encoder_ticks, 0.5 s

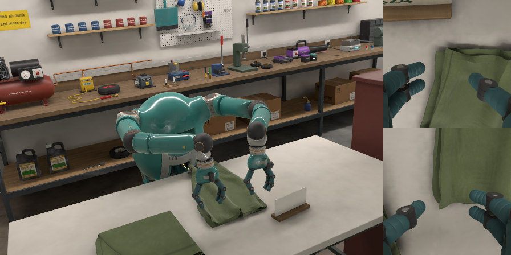R joints 115 41 -72 58 91 -92 -47, 653 -107 86, 5 3 -100, 1 100 3, 53, tips 0 -36 145, 12 35 146, -12 35 147. L joints 117 41 -77 58 -87 86 -49, 668 104 82, 10 -4 -99, -2 -100 4, 53, tips 0 35 146, 12 -35 146, -12 -35 146. Torso joints 387. Base. Camera 1673 -610 781, -86 38 -33, 43 90 -8
3352,2511,1233,2709,3083,1003,1513,53,0,-36,145,12,35,146,-12,35,147,3374,2515,1172,2704,1059,3027,1492,53,0,35,146,12,-35,146,-12,-35,146,387,0,0,2048

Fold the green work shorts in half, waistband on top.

3303,2491,1247,2647,3085,1042,1453,51,0,-34,145,12,33,146,-12,33,147,3325,2499,1183,2667,1081,3003,1438,52,0,35,146,12,-34,146,-12,-35,146,387,0,0,2048
